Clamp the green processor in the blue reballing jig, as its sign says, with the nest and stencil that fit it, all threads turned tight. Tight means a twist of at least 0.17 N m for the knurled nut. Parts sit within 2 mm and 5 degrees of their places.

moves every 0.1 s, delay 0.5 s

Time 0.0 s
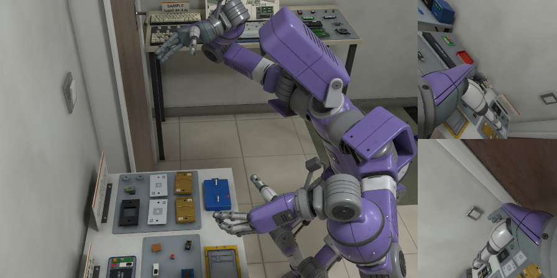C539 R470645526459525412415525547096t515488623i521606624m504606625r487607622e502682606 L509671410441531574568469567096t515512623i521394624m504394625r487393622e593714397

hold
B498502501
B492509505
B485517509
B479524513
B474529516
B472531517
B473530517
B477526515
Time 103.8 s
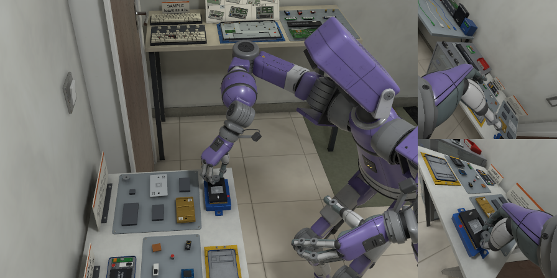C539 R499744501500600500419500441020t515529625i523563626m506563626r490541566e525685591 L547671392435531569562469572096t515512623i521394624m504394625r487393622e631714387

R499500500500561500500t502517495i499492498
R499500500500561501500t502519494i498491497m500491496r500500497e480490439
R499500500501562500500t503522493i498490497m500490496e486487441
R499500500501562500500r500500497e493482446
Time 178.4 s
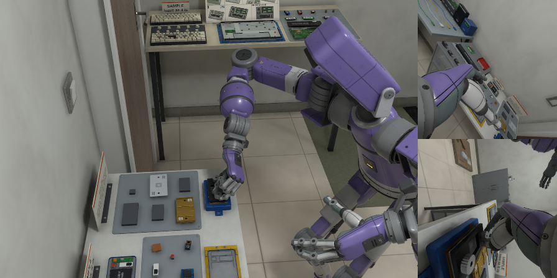C539 R501745483440571463548496413009t513529624i517561624m507545563r490543556e526693593 L547671392435531569562469572096t515512623i521394624m504394625r487393622e631714388

R498500502500488500500t500499500i500502500
R498500502500486500500t500498500i500502500e501504500
R497500501500484500500t501494500i500506501m500499503r500499503
R498501502500483500500t502496500i499509501m500499507r500498506
R498500502500477500500t502498500i499506501m500498507r500497507
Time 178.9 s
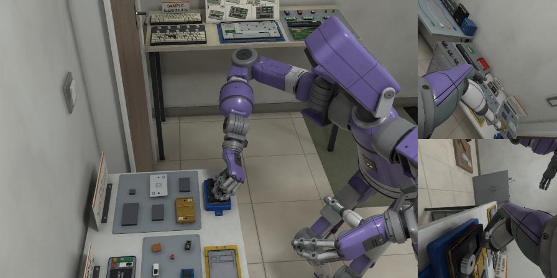C539 R501745483442571460553496415012t512527625i517562624m507545563r490543556e526692593 L547671392435531569562469572096t515512623i521394624m504394625r487393622e631714388

R497500501500471500500t501501500i498502500m500500506r500498506
R498499500499473500500t501501500i499498500m500500504r500499504
R499499500499481500500m500500503
R499499500499490500500
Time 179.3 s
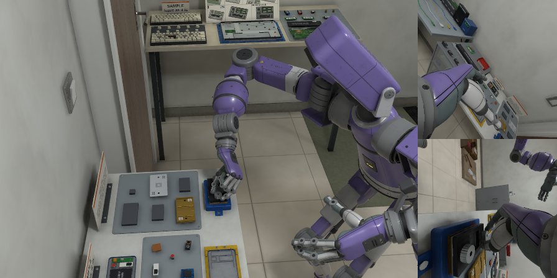C539 R500745484452571449570496428018t513523625i517567625m507544565r490543557e526694592 L547671392435531569562469572096t515512623i521394624m504394625r487393622e631714388

Rr500500501
hold
Rm500501501
hold
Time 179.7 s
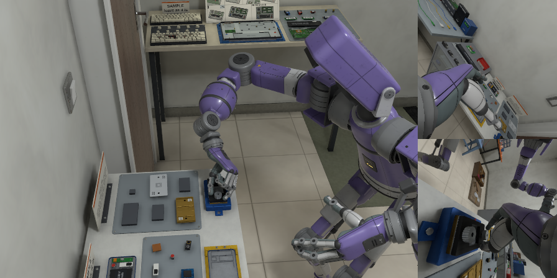C539 R500745484473571435591496458019t514523625i515571625m507543572r490540565e522696587 L547671392435531569562469572096t515512623i521394624m504394625r487393622e631714388

hold
Rt501505500i500495500
Rt501506500
Rt500506500i500495500
Rt500505500i500495500
Rt500500499i500495500
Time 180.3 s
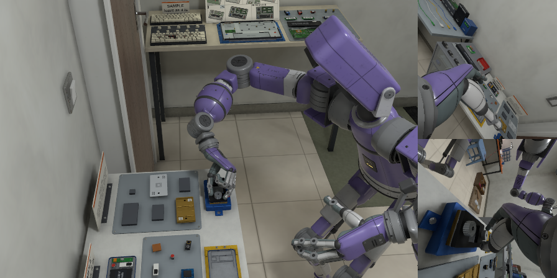C539 R500744484477570433593495463019t515523625i515570625m507544574r490540566e521696586 L547671392435531569562469572096t515512623i521394624m504394625r487393622e631714388

Rt500505499i500495499
Rt502519494i503483494m500500498r500500498
Rt503532488i505471487m500500497r500500497
Rt504537484i507466483m500500497r500500497
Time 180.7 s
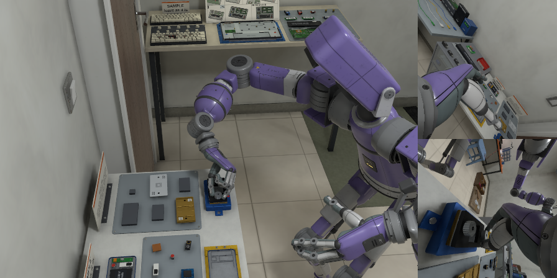C539 R500744484476570433593495463011t515529625i515565626m507544574r490540566e521696586 L547671392435531569562469572096t515512623i521394624m504394625r487393622e631714388

Rm500500497r500500497
Rt504536483m500500497r500500497
Rt505536483m500500497r500500497
Ri507466483m500500497r500500497
R501500500501502500500
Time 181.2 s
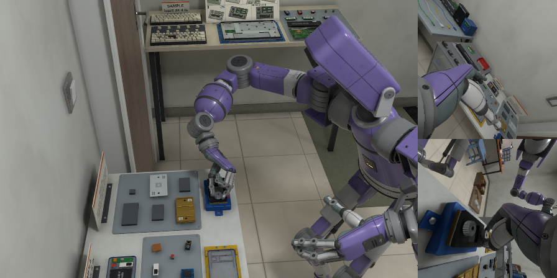C539 R500744484476570433593495463008t515530624i517562625m507544572r490540563e521696586 L547671392435531569562469572096t515512623i521394624m504394625r487393622e631714388

R502500501501509500500m500500497r500501497
R504500501500514500500
R504500500500517500500t505535484m500500497
R503500500500517500500m500500497r500501499
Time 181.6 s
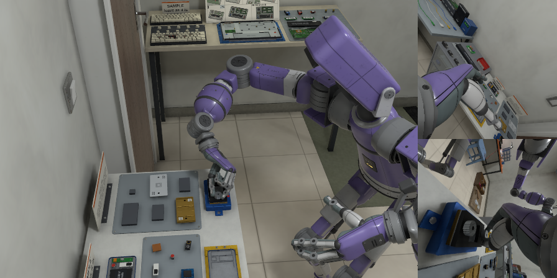C539 R500744483476570433593495463007t515531624i515562625m507544568r490540559e521696586 L547671392435531569562469572096t515512623i521394624m504394625r487393622e631714388

R503500500500518500500
R504500501500515500500
R503499501500508500500t509535484m500501500r500501500
R502499501500503500500
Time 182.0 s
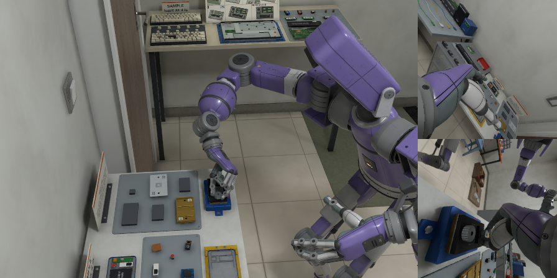C539 R500745483465571439585496447007t513531624i515562625m507544565r490541557e523695589 L547671392435531569562469572096t515512623i521394624m504394625r487393622e631714388

R502499502
hold
R502499502500503500500
R504500503501509500500t511536483i507468484
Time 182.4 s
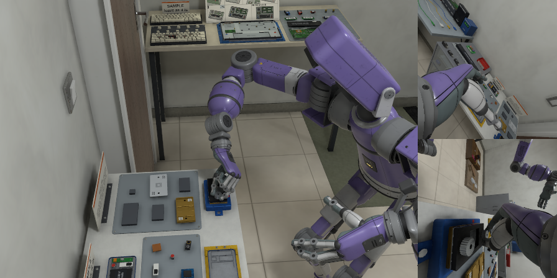C539 R500745483454571446573496432007t511531624i515561625m507544563r490542556e525694592 L547671392435531569562469572096t515512623i521394624m504394625r487393622e631714388

R505500503501515500500
R506500502500517500500
R505499502500515500500
R504498502500509500500
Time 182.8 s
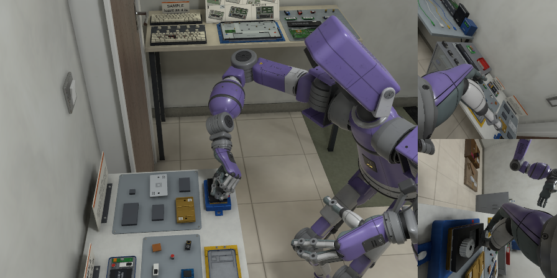C539 R500745483453571447572495430007t511531624i516561625m507545563r490543556e526694592 L547671392435531569562469572096t515512623i521394624m504394625r487393622e631714388

Rt513538482i507469484
hold
hold
R502500501500507500500
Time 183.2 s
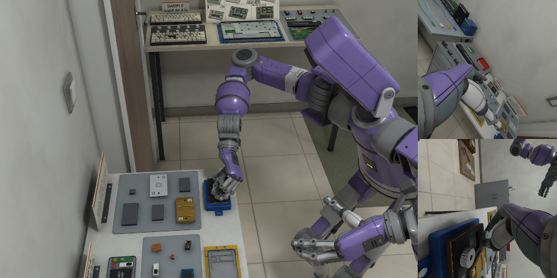C539 R501745483443571458556496417008t511530624i516561625m507545563r490543556e526693593 L547671392435531569562469572096t515512623i521394624m504394625r487393622e631714388

R503500500500514500500
R503500500500515500500
R503499499500513500500e497510495
R504499500500511500500t514538482i506470485e499519496
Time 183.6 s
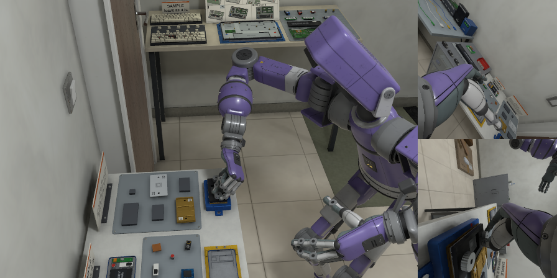C539 R501745483442571459554496416009t512530624i516561625m507545563r490543556e526693593 L547671392435531569562469572096t515512623i521394624m504394625r487393622e631714388

R504499501500508500500e501519499
Re502512501
hold
hold
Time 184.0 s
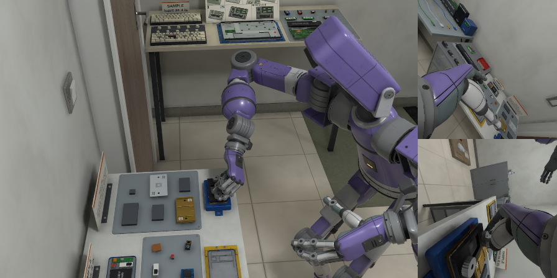C539 R500745483435570470538496408008t511530624i516560625m507545563r490543556e525696592 L547671392435531569562469572096t515512623i521394624m504394625r487393622e631714388

R505499502t513533486i505474488
R505498502t506514496i502489496
Rt500499500i501500500
R504497502t500499500i500501500
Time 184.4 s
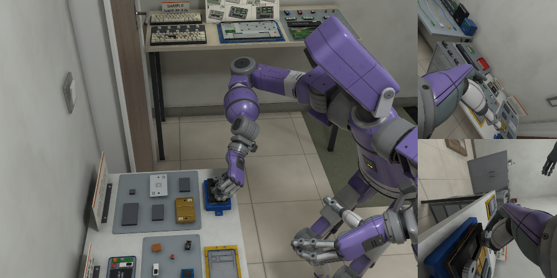C539 R500745483434570474532496405008t512530624i516560625m507545563r490543556e525701591 L547671392435531569562469572096t515512623i521394624m504394625r487393622e631714388

R503494501t501499500i500501500
R502491501t501499500i500501500
R500491501500497500500t500496499i500503499
R499492503500494500500t501493500i499507500m500499505r500498505
R499496505500488499500t502495500i499506500m499498507r500497506
R499498507500482499500t503498500m499498508r500498507
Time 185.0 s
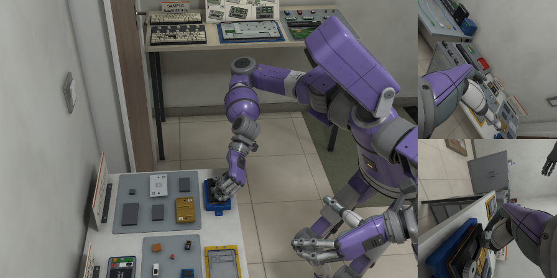C539 R501744483434571475532496405012t511528625i516564625m507545563r490543556e526701592 L547671392435531569562469572096t515512623i521394624m504394625r487393622e631714388

R497499508500479500500m499500506r500500505
R496499508500479500500
R497500508500477500500r500500502
R497500509500475500500m500500502
